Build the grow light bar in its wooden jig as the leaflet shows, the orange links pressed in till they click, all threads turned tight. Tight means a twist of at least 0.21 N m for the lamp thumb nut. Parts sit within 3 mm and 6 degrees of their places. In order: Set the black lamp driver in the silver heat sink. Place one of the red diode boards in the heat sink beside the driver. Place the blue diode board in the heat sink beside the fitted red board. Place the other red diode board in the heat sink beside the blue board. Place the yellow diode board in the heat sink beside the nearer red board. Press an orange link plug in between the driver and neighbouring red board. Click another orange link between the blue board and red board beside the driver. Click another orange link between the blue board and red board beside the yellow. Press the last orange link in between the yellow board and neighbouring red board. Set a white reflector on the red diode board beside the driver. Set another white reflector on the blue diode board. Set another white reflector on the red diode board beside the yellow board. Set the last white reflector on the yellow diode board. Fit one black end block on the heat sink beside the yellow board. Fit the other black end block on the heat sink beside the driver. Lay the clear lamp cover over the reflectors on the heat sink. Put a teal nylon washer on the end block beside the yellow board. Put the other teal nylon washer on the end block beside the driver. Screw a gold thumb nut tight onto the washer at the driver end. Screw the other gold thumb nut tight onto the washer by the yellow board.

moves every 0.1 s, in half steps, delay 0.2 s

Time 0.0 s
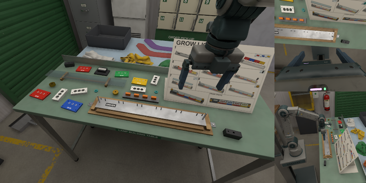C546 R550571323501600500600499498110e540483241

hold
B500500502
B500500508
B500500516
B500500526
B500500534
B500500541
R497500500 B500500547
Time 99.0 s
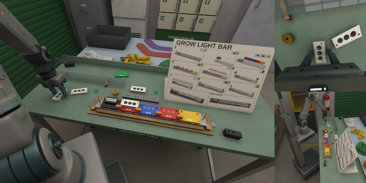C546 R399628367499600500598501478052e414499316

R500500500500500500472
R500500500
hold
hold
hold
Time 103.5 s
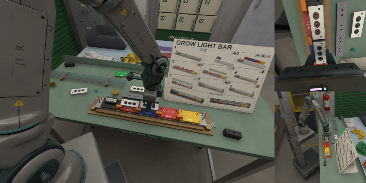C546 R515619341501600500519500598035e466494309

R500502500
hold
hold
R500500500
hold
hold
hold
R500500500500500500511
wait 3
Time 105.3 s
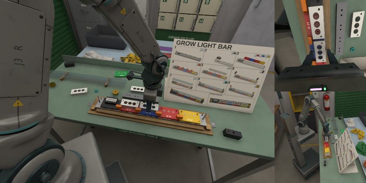C546 R515617341501600500519500598046e466494308

R483486559
R474496582500498500500
R469500596
R469510602500498500500
R469520599
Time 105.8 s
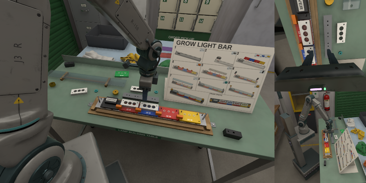C546 R510612356501600500518500598046e462494311

R474532582501498501500
R481536561
R489532537
R494522517
R497510506
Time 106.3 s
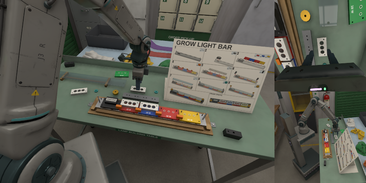C546 R503619377500600500516500599046e461502325

R501504501
hold
hold
hold
R500502500
R500506500
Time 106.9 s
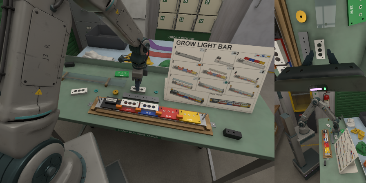C546 R502621379500600501516499599046e462504327

R500516500
R500522500
R500526500
R500524500
R501518499
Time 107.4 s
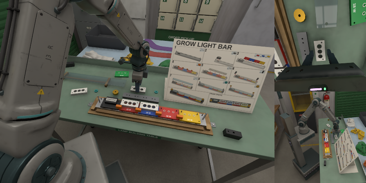C546 R502625379500600500516500599046e463505329

R500510500
hold
R500500500
R500500500500500500478
hold
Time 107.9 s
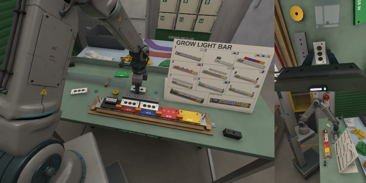C546 R502628379500600501516500599046e464507331

hold
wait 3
R501488499
R504474496e489488491
R516450482
R528432463
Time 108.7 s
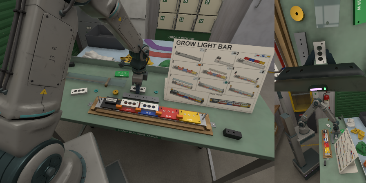C546 R502628379500600500516500599035e464506330

R550434437500502500500
R565450418
R575472405
R580486398500502500500
R580496398
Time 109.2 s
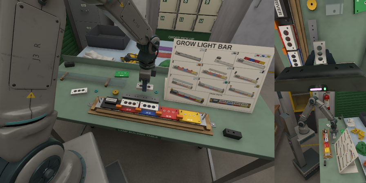C546 R513613366500600501517499599035e464498319

R575500405
R561510422499502499500
R545516444
R527518468
R513518484500500500500
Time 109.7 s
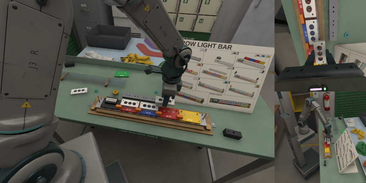C546 R533612341500600501518499598035e474496309

R503512494
R500506500
R500502500
hold
hold
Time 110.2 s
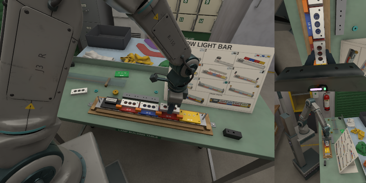C546 R537616337500600501519499598035e478498309

R500502500e496504507
R499506501
R499508501
R500510500
R500512500
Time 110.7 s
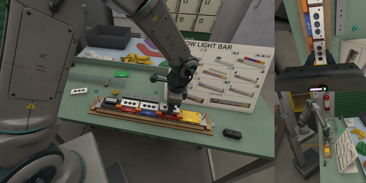C546 R537617337500600501519499598035e477499310

R500512500
R500510500
R500508500
hold
hold
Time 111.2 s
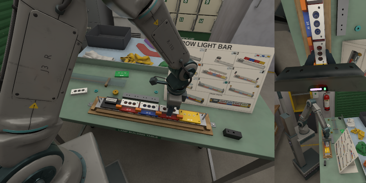C546 R537619337500600501519499598035e479500311

R500500500
hold
hold
hold
R500500500500500500511
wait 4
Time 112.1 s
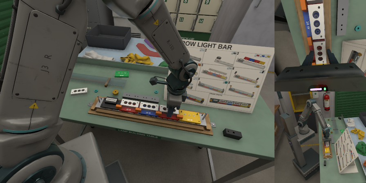C546 R537619337500600501519499598046e479500311

hold
R496492501
R489482503
R472462508500496500500
R452444517500494500500
R425446524500494500500
R405462532500492500506
R391480538499488501500
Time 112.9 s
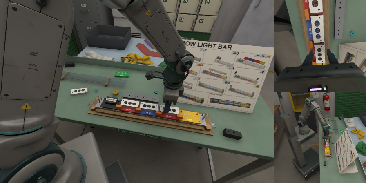C546 R531612339500600501516499599046e472495307

R384490539499488501500
R382496538500490500500
R382498538500488500500
R382500541500488503500
R382500541500488503500
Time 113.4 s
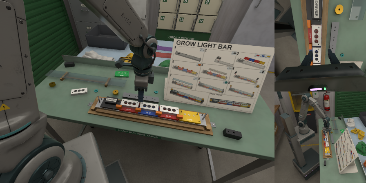C546 R502606348501600500507500600052e457489301

R384500539500488500500
R382500538500488500500
R382500541501490501500
R382500541501490501500
R384504539499488501500
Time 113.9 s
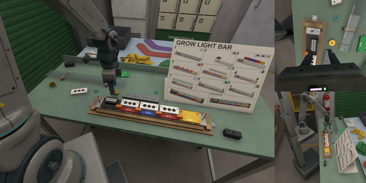C546 R470606358501600500496500600052e447487298

R384512539499488501500
R387530539500488500500
R390544536501490501500
R408552529501492501500
R432552522500494500500
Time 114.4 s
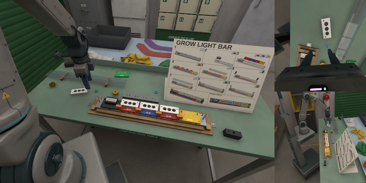C546 R439609368501600500486500599052e439489305

R458540514500494500500
R480526508
R494512503
R499504501
R500502500
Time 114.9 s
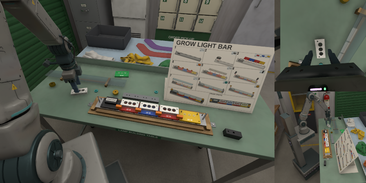C546 R422621373501600500480500598052e432495317

hold
hold
hold
R500502500
R500506500
R500514500
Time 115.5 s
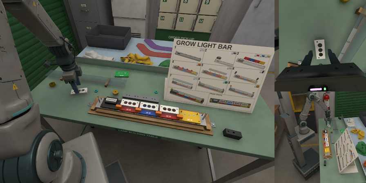C546 R422621373500600500480500598052e432495318

R501520499
R501524499
R500524500
R500518500
R500508500
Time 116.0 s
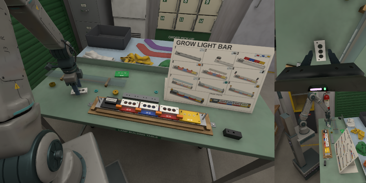C546 R422625373500600500480500598052e431497320

R500502500
R500500500500500500472
hold
R500500500
hold
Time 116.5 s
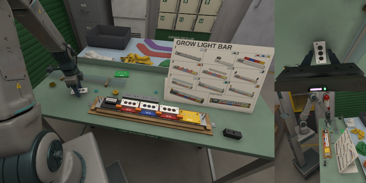C546 R422628373500600500480500598044e431498322

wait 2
R500492500
R503478500500502500500
R511454497501508501500
R524434493500518500500
R547432485499536501500
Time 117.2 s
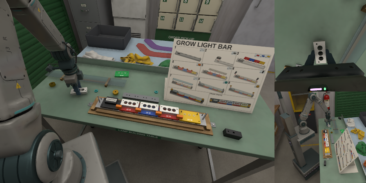C546 R422626373500600500480500598035e431497321

R568444478499552501500
R585464472500562500500
R596482469499570499500
R601494468499574499500
R602498469499576499500
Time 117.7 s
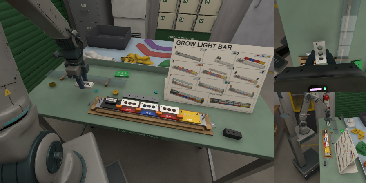C546 R437611369499600501517499599035e437490307

R602500469499576499500
R602500466500576500500
R602500466500576500500
R602498466499576499500
R602500469499576499500
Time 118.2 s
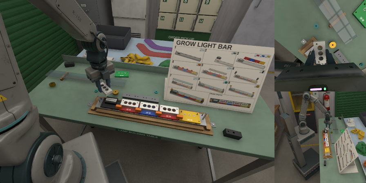C546 R464611361500600500577500564035e443488304

R602500469499576499500e517508520
R602500469500576500500
R602500469501574499500
R603500468500574497500
R602500466499576499500
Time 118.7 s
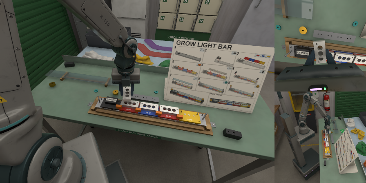C546 R492610352499600500600501497035e449490307

R601500468500576500500
R602500469500576500500
R602498469499576499500
R601500468500576497500
R602500466501574499500
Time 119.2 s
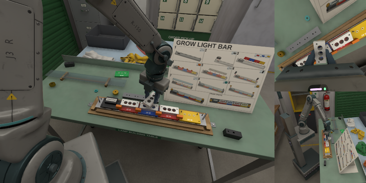C546 R519610344499600500574500433035e458496316

R602500466501574499500
R598500471501572499500
R589502473500566497500
R572510476499552499500e545544528
R551518483500538500500e537538523
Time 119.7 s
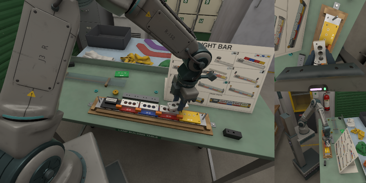C546 R547610336500600500513500401035e472506325

R528520492500522500500
R513518496501510499500
R503512500
R500506500
hold
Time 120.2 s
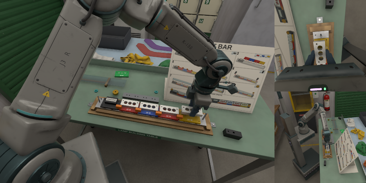C546 R559614332500600500482500402035e481514330

hold
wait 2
R497502500
R497504500
R499506501
R499510501
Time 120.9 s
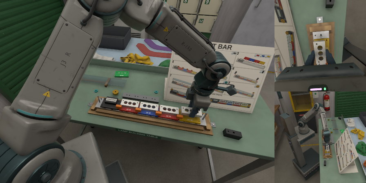C546 R559616332501600500482501402035e481515330

R500512500
R499512499
R499510499
R500510500
R500508500
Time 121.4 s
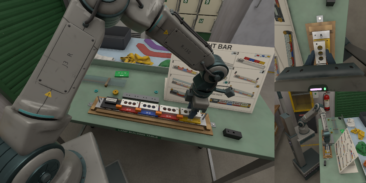C546 R558618332501600500482501402035e482516331

R500504500
R500504500
hold
hold
R500500500500500500500
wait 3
R500500500500500500511
hold
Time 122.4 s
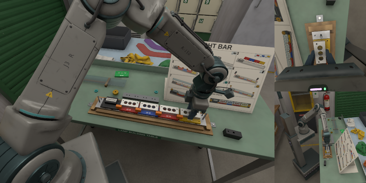C546 R559619332500600501482501402035e483516331

hold
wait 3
R501492499500502500500
R504482499499506499500
R514462494499516499500
R525444489500530500500
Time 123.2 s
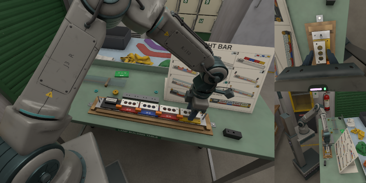C546 R559619332500600500481500402046e483516331

R541448479501546501500
R552462473501560501528
R558480470500570500500
R562492469500574500500
R562498469500574500500
